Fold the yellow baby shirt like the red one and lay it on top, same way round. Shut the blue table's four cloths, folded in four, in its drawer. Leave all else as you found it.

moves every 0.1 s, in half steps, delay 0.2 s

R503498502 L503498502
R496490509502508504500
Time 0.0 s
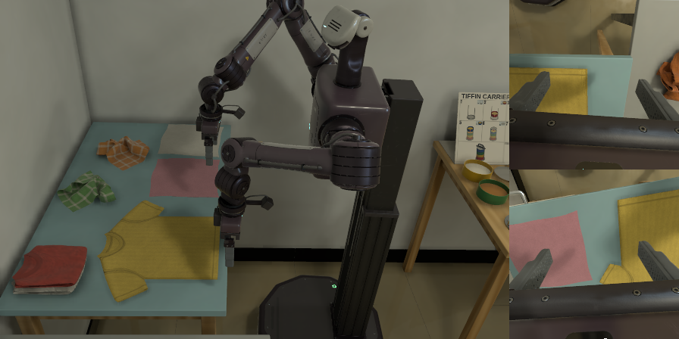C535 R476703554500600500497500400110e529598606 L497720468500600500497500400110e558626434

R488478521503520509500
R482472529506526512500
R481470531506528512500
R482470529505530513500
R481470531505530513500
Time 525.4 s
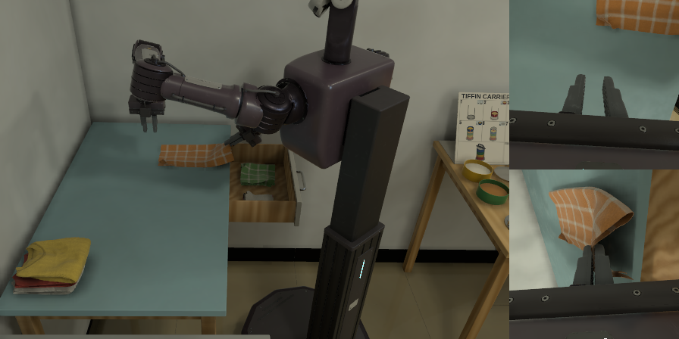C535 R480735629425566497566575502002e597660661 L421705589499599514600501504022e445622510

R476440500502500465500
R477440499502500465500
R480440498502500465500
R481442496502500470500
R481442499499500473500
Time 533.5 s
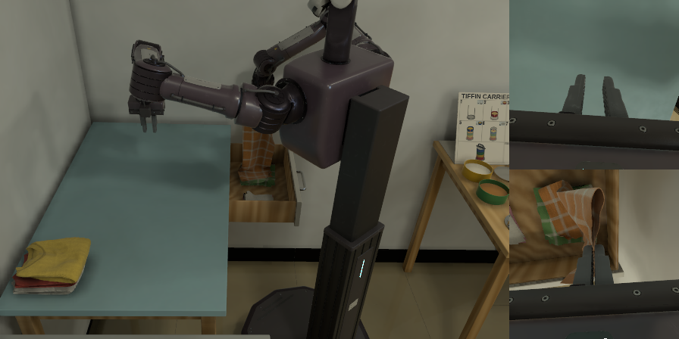C535 R516739660500599512496488599002e578628659 L421705589499599514600501504022e445622510

R502520518504500501500e494522501
Re496510499
R503498499
hold
hold
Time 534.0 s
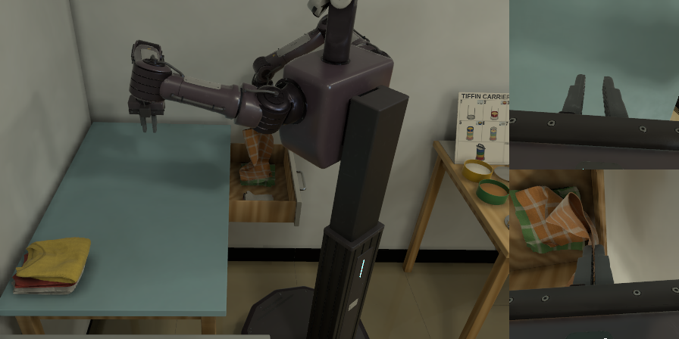C535 R516744665499599514496486599002e577632659 L421705589499599514600501504022e445622509

hold
hold
hold
hold
hold
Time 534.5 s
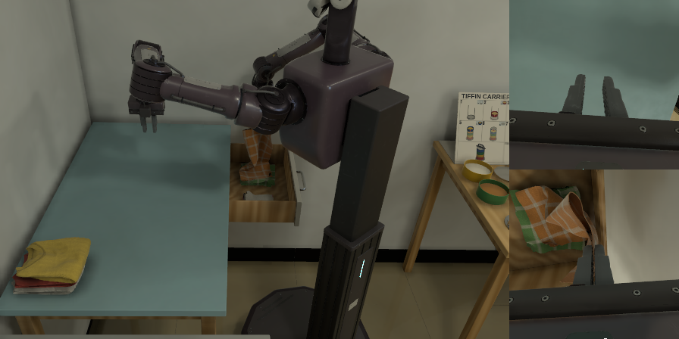C535 R516744665499599514496486599002e577632659 L421705589499599514600501504022e445622510

hold
hold
hold
R503494495
R504474481497500501500
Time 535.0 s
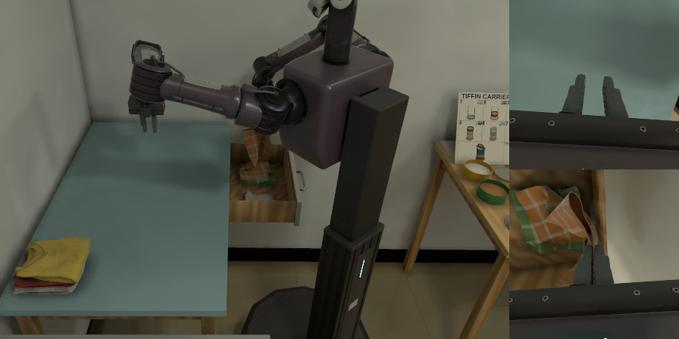C535 R516744665499599514496486599002e577632659 L421705589499599514600501504022e445622510

R505450465494500501500
R503438456493500500500
R506440456494500498500
R505446455492500497500
R505452455491500499500
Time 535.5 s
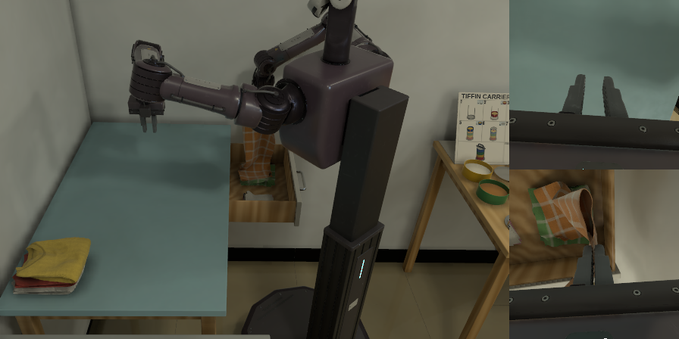C535 R516733657499599510496490599002e581626659 L421705589499599514600501504022e445622509

R505454455493500500500
R505456455493500500500
R505454455491500499500
R506454456493502500500
R505452465494514501500
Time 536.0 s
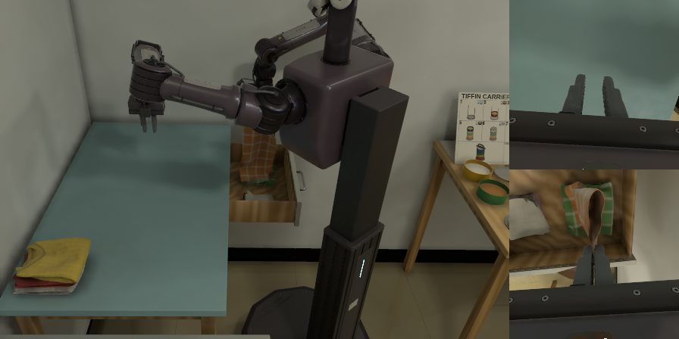C535 R517720644500600503496497600002e583621659 L421705589499599514600501504022e445622510

R504450473497528501500e498468489
R503446478500534500500e497454483
R503450478500534500500e497464486
R503470485500534500500e495478489
R503490495500534500500e494482491
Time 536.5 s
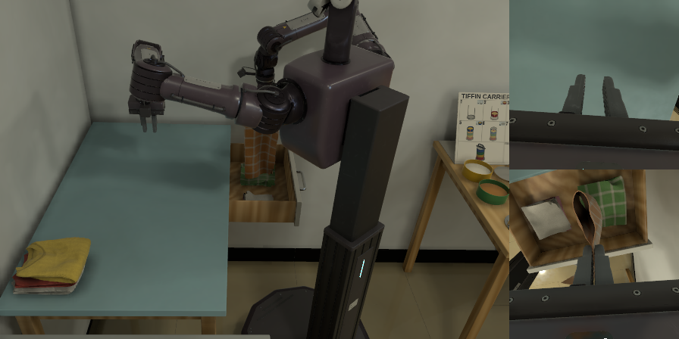C535 R517706636500600500517500599002e585612656 L421705589499599514600501504022e445622510

R503498499500534500500e496492495
R503498499500532500500
R503498499500532500500
R503498499500534500500
R504498498499534502500
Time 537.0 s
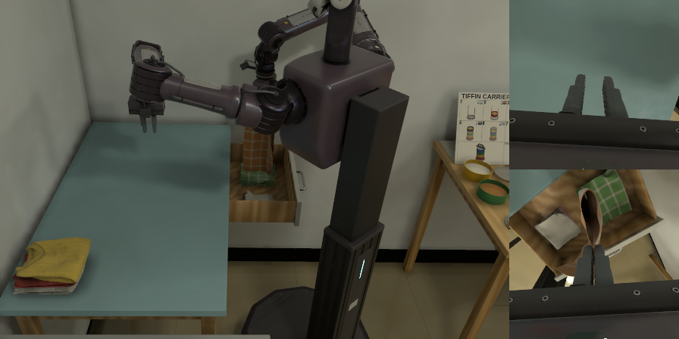C535 R517704635500600500547500588002e584610655 L421705589499599514600501504022e445622510

R504498498499534502500
R504498498500534500500e495492497
R503498499500534500500e492482490
R503498499500534500500
R504498498500534500500
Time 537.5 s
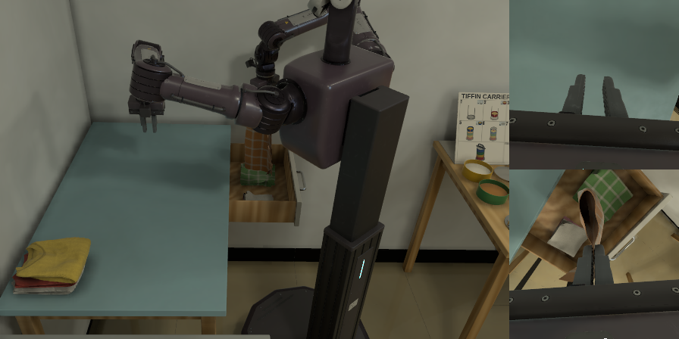C535 R517703634500600500573500568002e585609655 L421704589499599514600501504022e445622510

R504498498500532500500
R504498498500532500500
R503498499502534501500
R503498499502532501500
R504498498500520500500
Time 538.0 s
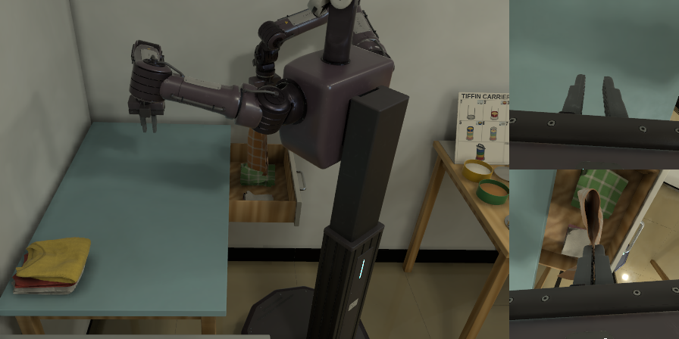C535 R517703634500600500591500541002e585611655 L421705589499599514600501504022e445622510

hold
R503500499
hold
hold
hold
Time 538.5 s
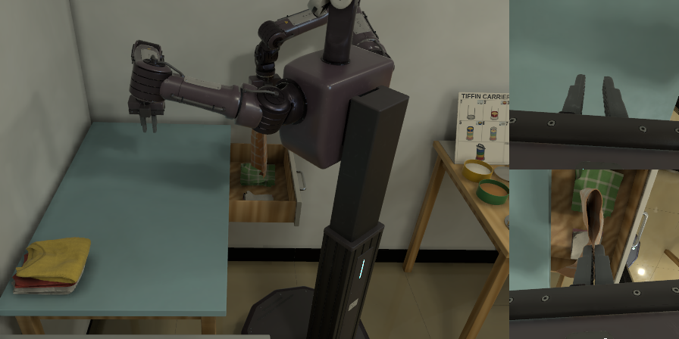C535 R517703634500600500595500530002e585611656 L421705589499599514600501504022e445622510

R504498498500514500500e497496498
R504498498500528500500e496488495
R503498499500534500500e496484492
R501498498499534502500
R504498498500534500500
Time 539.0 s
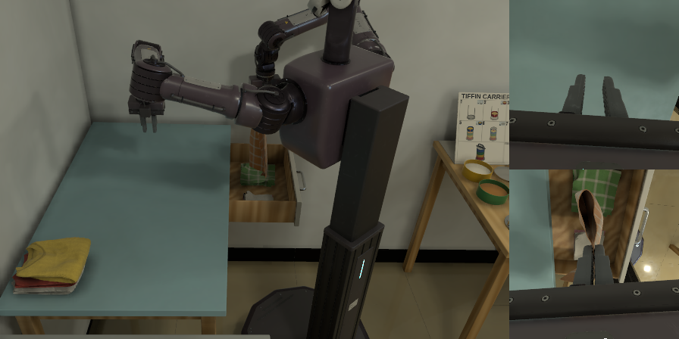C535 R517703634500600500599500516002e584609655 L421705589499599514600501504022e445622510

R504498498500534500500
R504500498500532500500
R504500498500532500500
R501500498502532501500e496502499
R501500498502532501500
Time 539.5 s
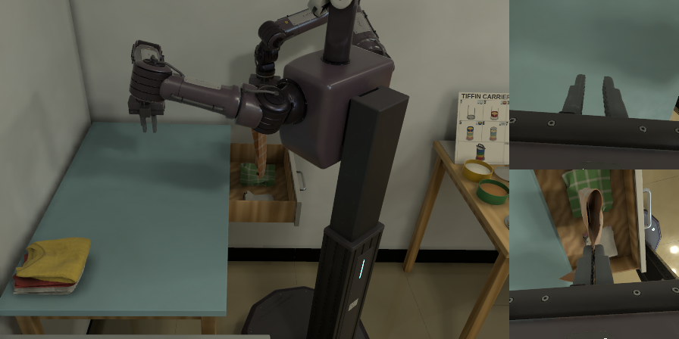C535 R517703633500600500598500481002e584611655 L421705589499599514600501504022e445622510

R504498498500532500500e495494497
R504498498500534500500e496488495
R504500498499532502500
R504500498499532502500e500500500
R504500498500532500500
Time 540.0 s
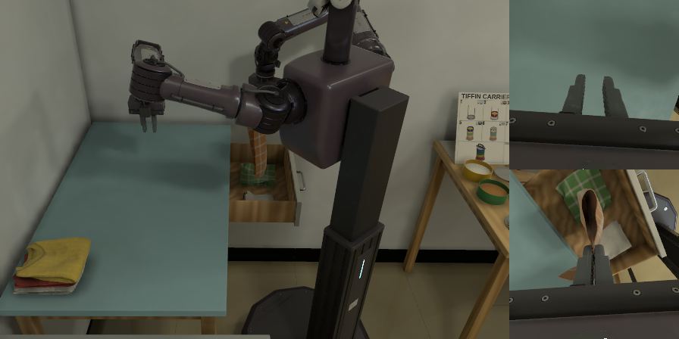C535 R517703633500600501589500454002e584609655 L421705589499599514600501504022e445622510

R502500497500532500500
R502500497500534500500
R504500498500534500500
R504500498500532500500
R504500498500532500500
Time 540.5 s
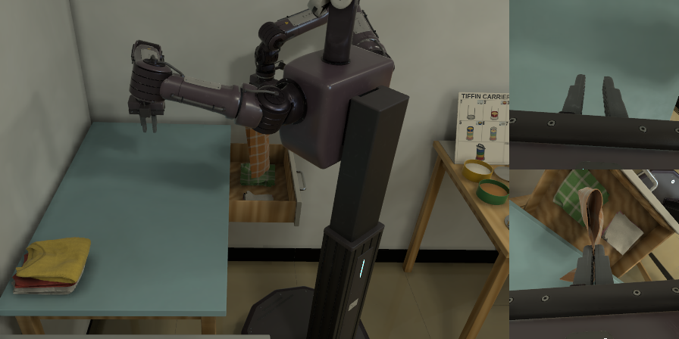C535 R517703632500600500570500428002e584611655 L421705589499599514600501504022e445622510

R504500498500532500500e496490495
R504500498500532500500e494482491
R502498497500532500500
R502498497500532500500
R503500499499532502500
